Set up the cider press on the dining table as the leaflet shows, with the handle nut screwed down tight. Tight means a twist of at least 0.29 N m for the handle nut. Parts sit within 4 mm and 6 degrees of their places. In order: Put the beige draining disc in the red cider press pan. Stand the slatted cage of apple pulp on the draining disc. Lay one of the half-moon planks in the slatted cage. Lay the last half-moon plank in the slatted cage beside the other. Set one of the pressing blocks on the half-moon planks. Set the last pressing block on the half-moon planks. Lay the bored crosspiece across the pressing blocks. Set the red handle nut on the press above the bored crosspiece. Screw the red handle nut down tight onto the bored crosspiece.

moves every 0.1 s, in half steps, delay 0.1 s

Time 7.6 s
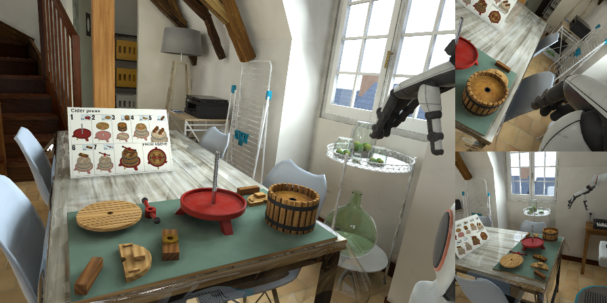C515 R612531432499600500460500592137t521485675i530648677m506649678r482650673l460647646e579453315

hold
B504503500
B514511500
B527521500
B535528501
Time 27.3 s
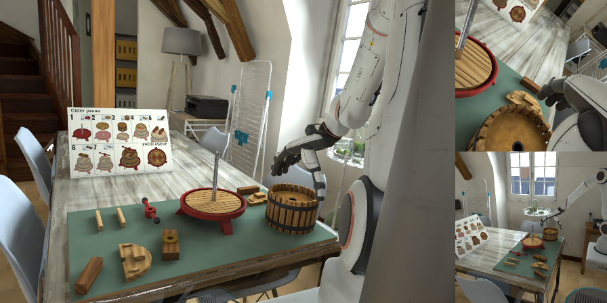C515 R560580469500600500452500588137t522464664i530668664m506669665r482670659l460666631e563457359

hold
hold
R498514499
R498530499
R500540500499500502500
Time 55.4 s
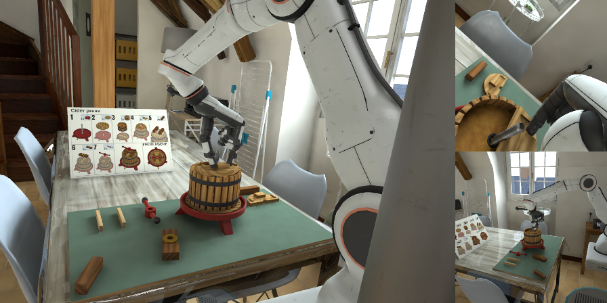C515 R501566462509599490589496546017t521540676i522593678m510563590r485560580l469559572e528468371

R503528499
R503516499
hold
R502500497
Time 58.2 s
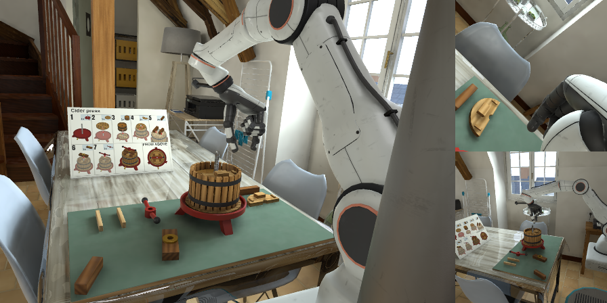C515 R521559488513597482587497550029t522532677i522601678m509561605r486557593l470555585e531477387

R558568568499496497500
R557570567499496497500
R552576562499496497500
R547580554499498497500
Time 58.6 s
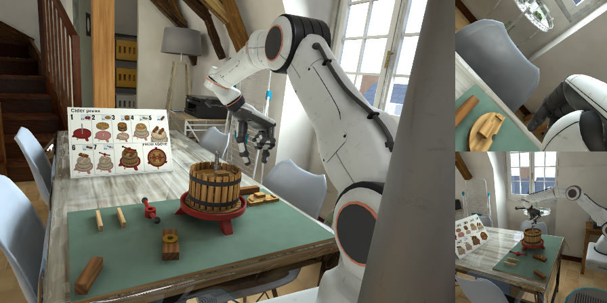C515 R533574502516596479585497552028t522532677i522601678m509561605r486557593l470555585e533489399

R537576544499498497500
R526570531499498497500
R517558519501498498500
R508546509
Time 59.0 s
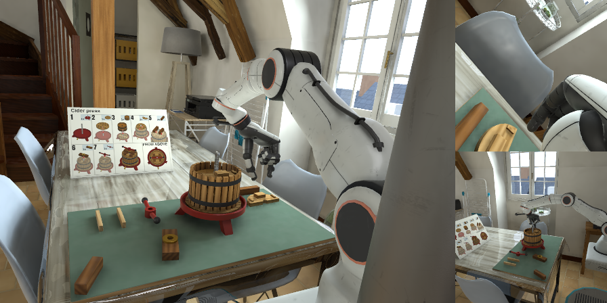C515 R539591510518596477585497553028t522532677i522601678m509561605r486557593l470555585e533501407

R501526503503498499500
R500510500
hold
hold
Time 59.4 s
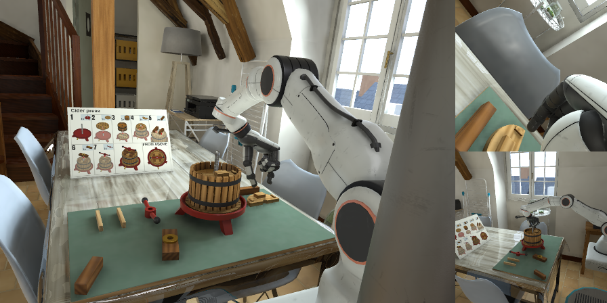C515 R539593510518596478584496554028t522532677i522601678m509561605r486557593l470555585e533502408

hold
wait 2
R500498496
hold
R499498497
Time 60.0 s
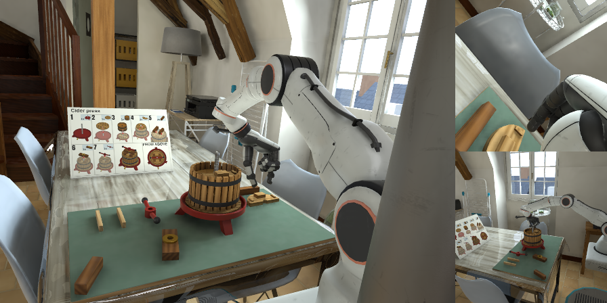C515 R539593510518596478584496553028t522532677i522601678m509561605r486557593l470555585e533502407

hold
hold
R500514500
R500530500498500499500
R500540500
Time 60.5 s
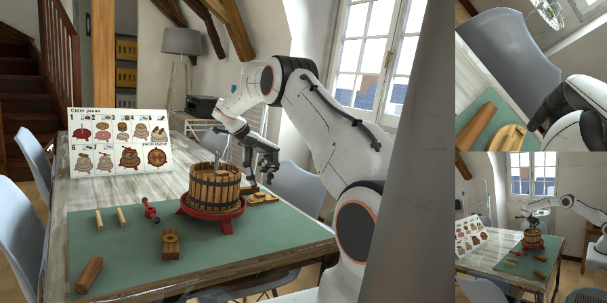C515 R539596510519596477584496553028t522532677i522601678m509561605r486557593l470555585e533504409

R500538500
R499532497
R499524497
R501512498
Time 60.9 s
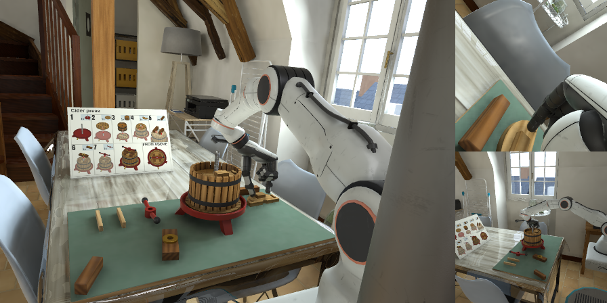C515 R539604510519595477584496554028t521532677i522601678m509561605r486557593l470555585e532508410

R501504498
hold
hold
R501502498500500500500t501505500i500494500
hold
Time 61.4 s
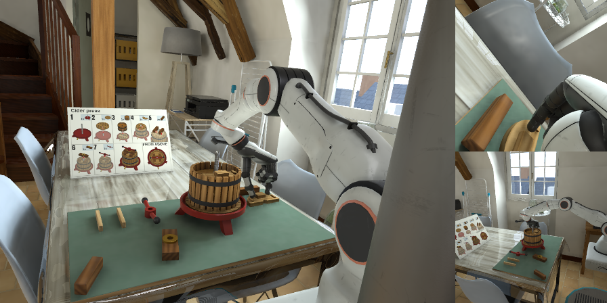C515 R539604510518596477584497554027t520533677i522600678m509561605r486557593l470555585e532508410

Rt501505500i499494500
Rt502506500i500494500
Ri500493500
Rt502506500i500498500
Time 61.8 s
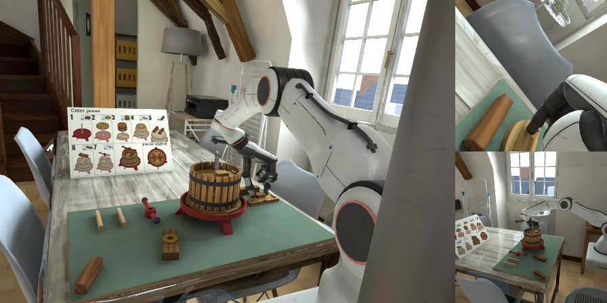C515 R539604510518596477584497554020t520537677i522594679m509561605r486557593l470555585e532508410

Rt502506500i500499499
Rt502505499i501492498
Rt502511497i502484496m500500496r500500497l500501497
Rt503517495i503479494r500500496l501500496
Rt503519495i503479494m500500495r500500496l501501496
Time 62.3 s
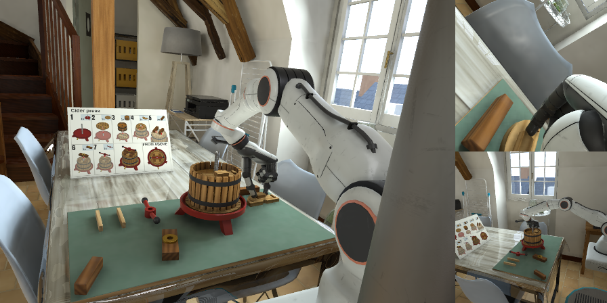C515 R539604510518596477584497554018t520538677i522592678m509562602r486557591l470556582e532508410

Rm500500495r500500496l501501496
Rr500500496
Rm500500496r500501496l500501497
Rm500500496r500501496l500501497
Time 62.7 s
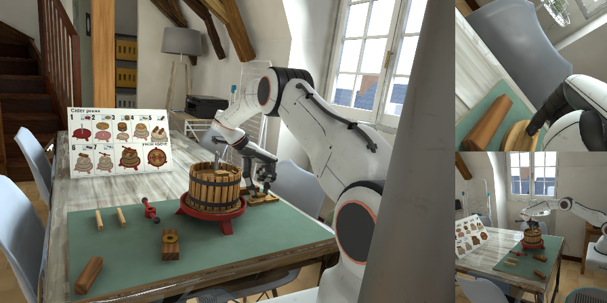C515 R539604510518596477584497554017t520538677i522592678m509562597r486557586l470557577e532508410

R501492498
R501474498m500500496r499501496l500501497
R499448497t502516496i502483495m500501496l500501497
R498426496500502500500t501514497i501485496r499501497
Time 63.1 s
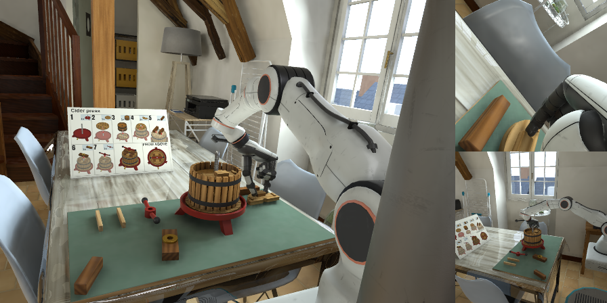C515 R539599510518596477584497554018t521538677i522591678m509562591r486559581l469559574e533505409

R496414495500504500500t501512497i501487497m500502498r500502498
R494402494t501515496i502485496
R487394490500502500500t501516496i502483495r500502499
R478394485497504501500t501518496i503481495
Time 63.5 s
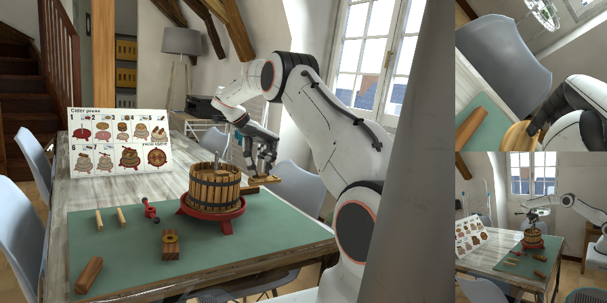C515 R537579509518596477585497552019t521538677i521592678m509564589r486560579l469559573e533498406

R467402481t501519496
R455408474498502499500
R440424464498502499500t502519495
R423444457498504499500
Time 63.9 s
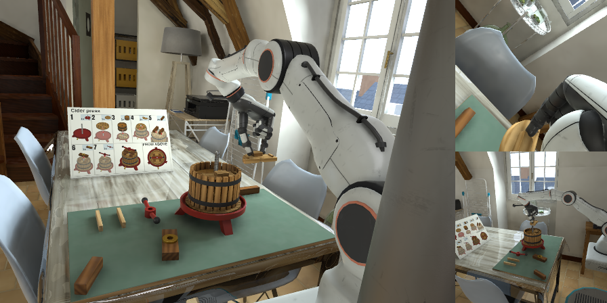C515 R527559504517596477586497550019t520538677i521592678m509564589r486561579l469559573e529495402

R415470452
R410492449497502501500
R410506449497502501500
R411512450497504501500
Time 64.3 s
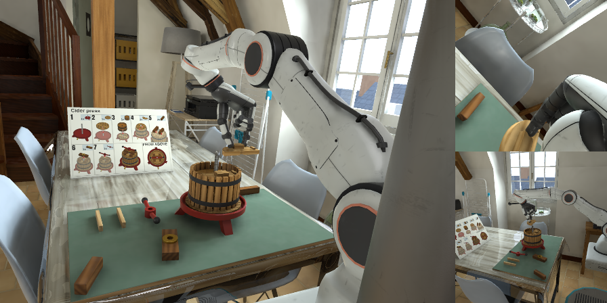C515 R508556493516596477587497549019t520538677i521592679m509564589r486561579l469559573e522493397

R420512455
R435512461497502501500
R449514469
R466514479
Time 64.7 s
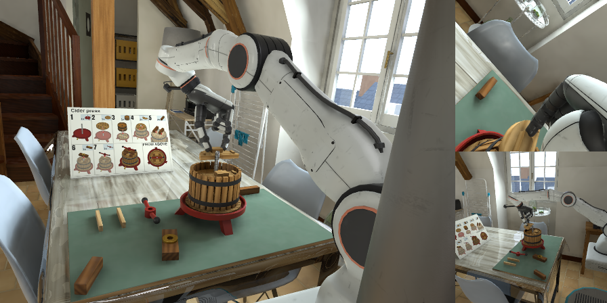C515 R493559485516596476588497547019t520538677i521592679m509564589r486561579l469559573e515496395

R482510487499502502500
R494506494
hold
hold
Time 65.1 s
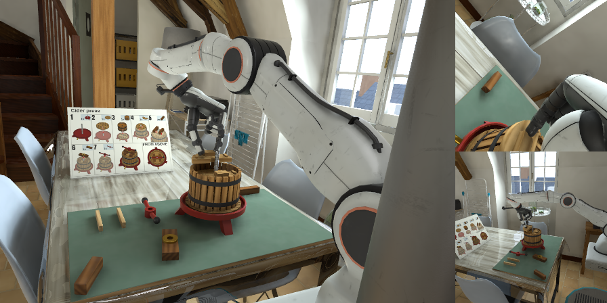C515 R490561483516596475588498547019t520538677i521592679m509564589r486561579l469559573e513497395

hold
hold
hold
R505496498
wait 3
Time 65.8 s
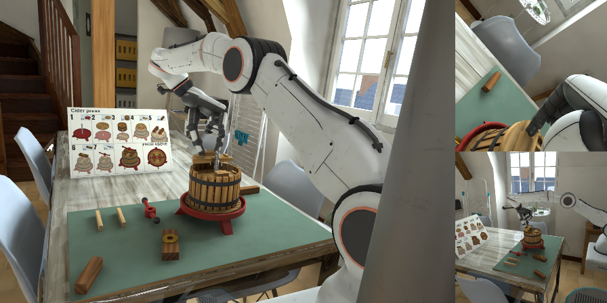C515 R491560483515596475589498547019t520538677i521592679m509564589r486561579l469559573e514497395

R509502484498498499500
R515504469
R513506473
R508512486
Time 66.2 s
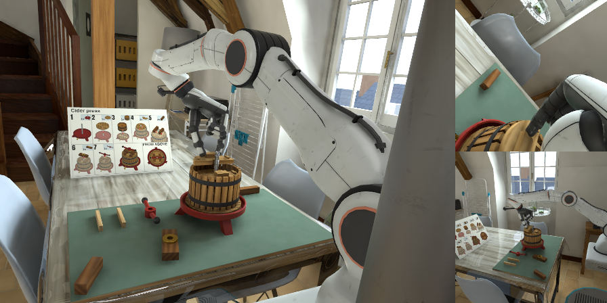C515 R493561479516595475588498547019t520538677i521592679m509564589r486561579l469559573e516491391

R506526494
R504536498
R503534499
R501524498t501518495i503480494
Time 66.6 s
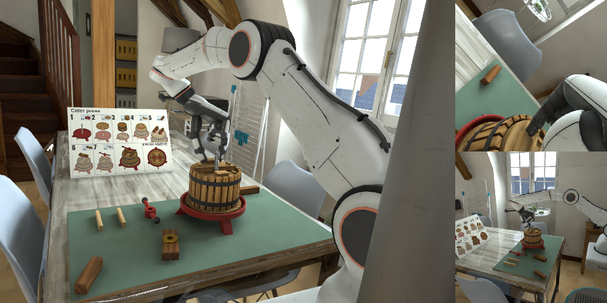C515 R493568479516595474588498547019t521538677i521592679m509564589r486561579l469559573e515491392

R501510498
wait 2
Rt500510498i501490498
Rt500501500i500500501
Rt500499500i500501500
Rt500498500i500501499
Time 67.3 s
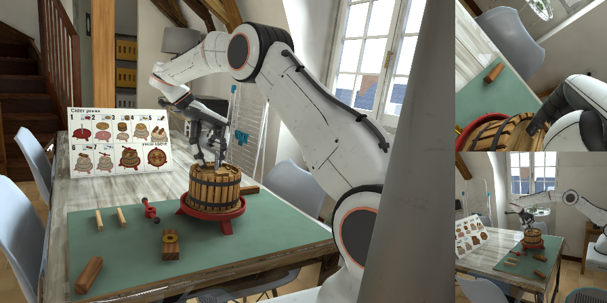C515 R493570479516595475588498547021t520537677i521593679m509564589r486561579l469559573e515491392

Rt500498500i500501499
R504500498t501497500i500502500
Rt501492500i500508500m500497504r500498505l500500503
Rt502491500i500507500m500499505l500499505
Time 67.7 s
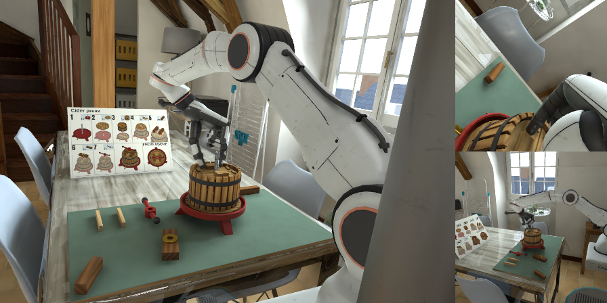C515 R493570479516595474588498547025t520534676i521597678m509563590r486560581l469559573e515491392

Rt502492500m500498511r500496506l501496506
R501500498m500499510r500498508l501498506
R501490498m499500508l500501504
R501472498t502498501m500500503r500501505l500501504
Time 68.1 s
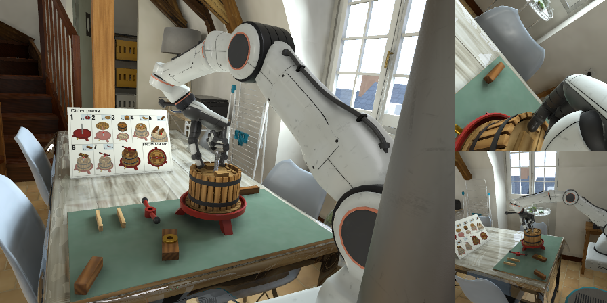C515 R493570479516595474588498547033t521527676i521602678m509561602r486557590l469557581e515491392

R511458509502498501500t501502501m500501503r500500503l501499503
R530460528505498503500t500505500
R532472532505500503500t499505500r500500501
R518488517
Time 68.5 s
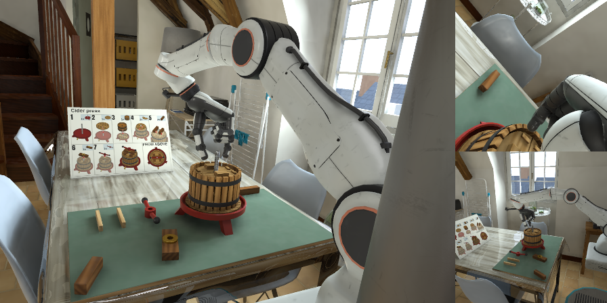C515 R497562483515596477588498548030t522531677i521602678m509562605r486557593l470556584e518490392

hold
hold
hold
R513496510503500502500t500495500i500504500
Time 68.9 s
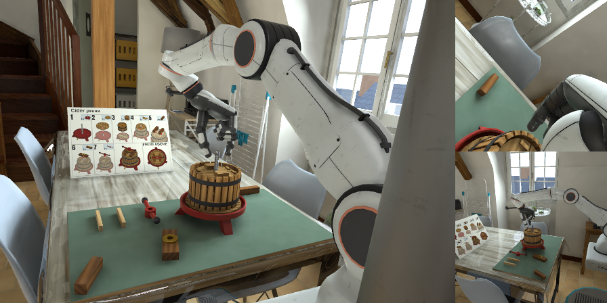C515 R498562484515596477588498548029t521532677i521602678m509562605r486557594l470556584e518490392

R526496526505500503500t500489500i500510500
R541500542505500503500t500485500i500515500
R549508551507498504500t500483500i500516500
R558516560510498506500t500484500i500515500
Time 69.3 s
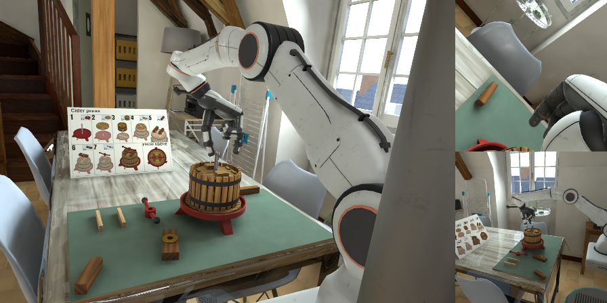C515 R505563493513597481588498548053t521516677i521618679m509562605r486557594l470556584e522491395

R564520569512498507500
R567524572512498507500
R567528572512498507500
R563538570514500508500
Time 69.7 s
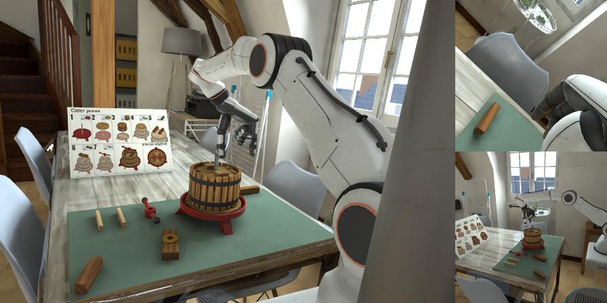C515 R518569509508599487587499549068t521505677i521627679m509562605r486557594l470556584e528495402

R559548563515500506500
R550562554513498505500
R541570542513498505500
R526570526511500504500
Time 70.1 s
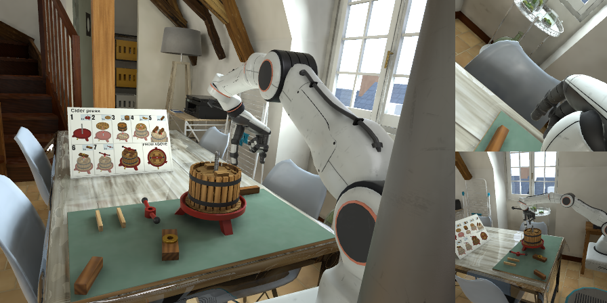C515 R528582522504600495587499550069t521505677i521627679m509562605r486557594l470556584e533501407

R515560513511500504500
R504548505509498505500
R502534501
R501516498
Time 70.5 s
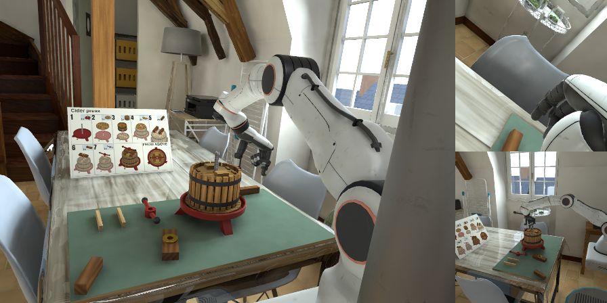C515 R530593524501600499586500550069t521505677i521627679m509562605r486557594l470556584e534502408

hold
R501496498503500499500
hold
hold
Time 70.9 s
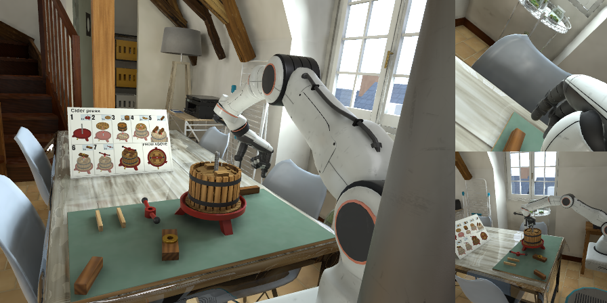C515 R530594524501600501586499550069t521505677i521627679m509562605r486557594l470556584e534502408

hold
hold
R499498497
hold
R499498497
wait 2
R501514498
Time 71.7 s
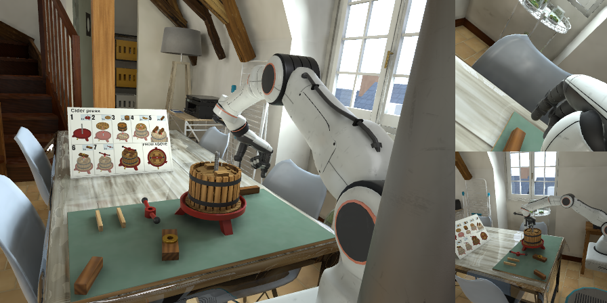C515 R530594524501600500586499550069t521505677i521627679m509562605r486557594l470556584e534502408

R499530497
R499540497501502503500
R500536500
R501530498
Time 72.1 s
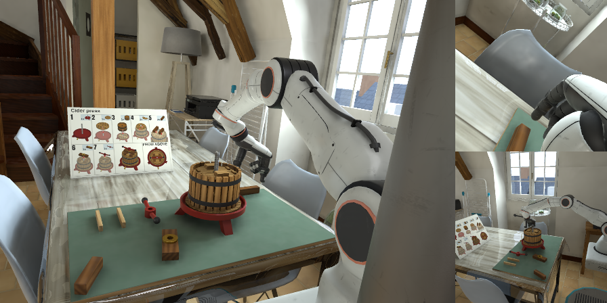C515 R530600524500600501587500550069t521505677i521627679m509562605r486557594l470556584e533505409

R501524498
R500512500
hold
hold
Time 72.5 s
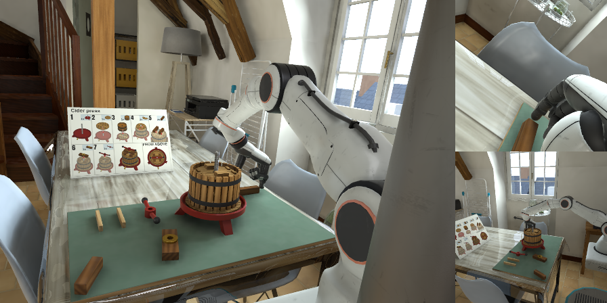C515 R530605524500600501587500550069t521505677i521627679m509562605r486557594l470556584e533506410

hold
Rt500504500i500497500
hold
Rt500504500
Rt500504500i500497500
hold
Rt500503500i500497500
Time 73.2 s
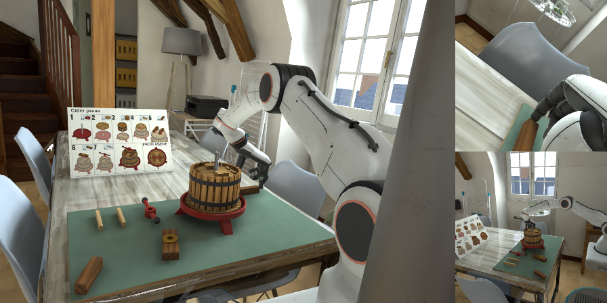C515 R530605524500600501587500550061t521510677i521622678m509562605r486557594l470556584e533506410

Rt500499500i500497500
Rt500502500i500499500
Rt500509500i500492500m500500497r500501497l500500498
Rt501517499i501486499m500499495r500500496l501500496
Rt501517499i501484499r500500496l501501496
Rt501519499i501482499m500500495r500500496l501501496
Rm500500495r500500496l501501497
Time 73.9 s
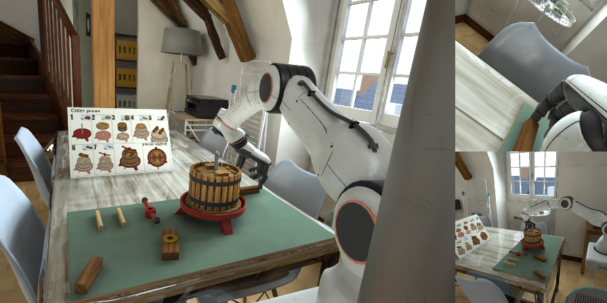C515 R530605524500600501587500550057t522513677i521621678m509561600r486557589l470556580e533506410

Rm500500496r500501496l500501497
Rm500500496r499501496l500501497
R501486498500496500500m500500496r499501496l500501497
R501468498500490500500m500500496r500501496l500501497
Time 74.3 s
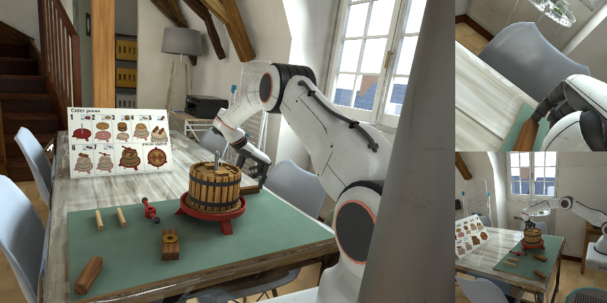C515 R530605524500600501587500550057t522513677i521621678m509562594r486558584l470558576e533505409

R500448496500482500500m500501497r500501497l500501497
R498436492500472500500
R496428486500464500500m500502498r499502499
R494426483500462500500
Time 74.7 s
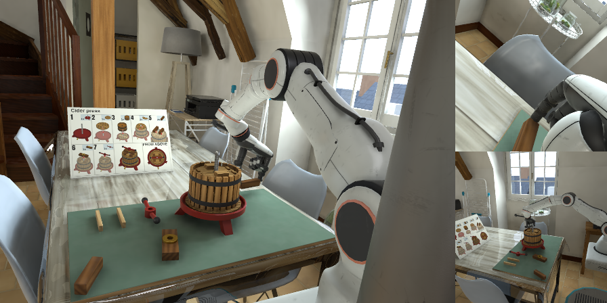C515 R529592523500600501574499567058t522513677i521621678m509563590r486559580l469559572e536493403

R491432479500464500500
R488434473501464503500
R485436466501462503500
R482440460499462502500
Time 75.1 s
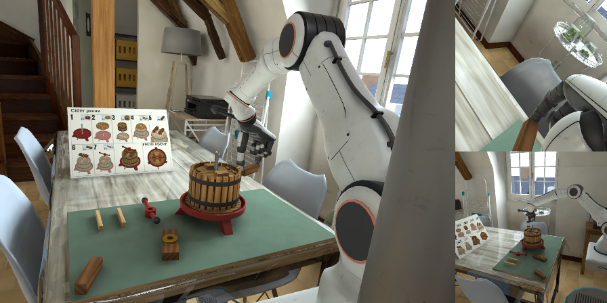C515 R526578518500600501552499585058t522513677i521621678m509564589r485560580l469559572e541479392

R478448453499464502500
R478454450499464502500
R475458447499464502500
R474462444499464502500
